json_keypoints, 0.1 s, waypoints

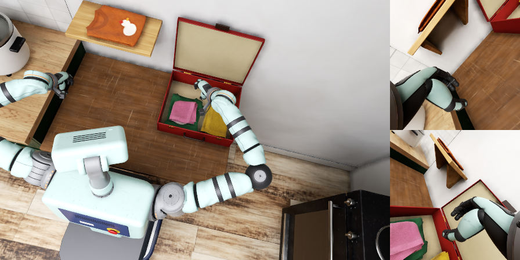R 560 -219 1087, 22 16 -96, 74 61 27, 34, tips 13 15 105, 18 62 105, 3 62 105. L 438 322 1043, 0 0 -100, -100 0 0, 32, tips 13 -17 104, 18 -62 105, 3 -61 105. Base. Camera -31 -221 2036, 40 -2 -92, 23 -96 12
{"right": {"points": [533.1, -237.5, 1202.0, 539.8, -235.5, 1079.1, 580.3, -202.3, 1093.9], "thumb": [13.1, 15.5, 104.6], "index": [17.9, 62.4, 105.4], "middle": [3.3, 62.5, 105.4]}, "left": {"points": [438.1, 321.9, 1162.8, 412.4, 322.1, 1042.8, 464.2, 322.4, 1042.9], "thumb": [12.9, -17.1, 104.5], "index": [17.8, -61.5, 105.0], "middle": [3.5, -61.4, 105.0]}, "base": [0.0, 0.0, 0.000]}

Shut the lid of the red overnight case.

{"right": {"points": [532.6, -239.9, 1211.6, 543.3, -235.4, 1089.2, 584.2, -204.7, 1105.7], "thumb": [13.0, 15.8, 104.6], "index": [18.0, 62.8, 105.4], "middle": [3.3, 63.0, 105.4]}, "left": {"points": [437.2, 322.8, 1162.7, 412.0, 323.0, 1042.6, 463.9, 323.2, 1042.9], "thumb": [13.1, -16.8, 104.5], "index": [17.7, -61.6, 105.0]}, "base": [-0.4, 0.0, 0.000]}
